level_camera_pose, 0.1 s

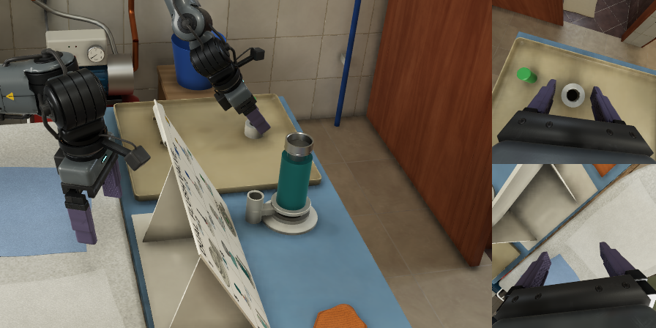R -159 789 969, 13 99 7, -24 10 -97, 94. L 104 984 1580, 55 81 19, 33 0 -94, 67. Base. Camera 1030, 5 58 82, 100 -8 0
R460697492513599507476510403094 L526746645555581519533500406067 B500500500

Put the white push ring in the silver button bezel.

L526747645555581519533500406027
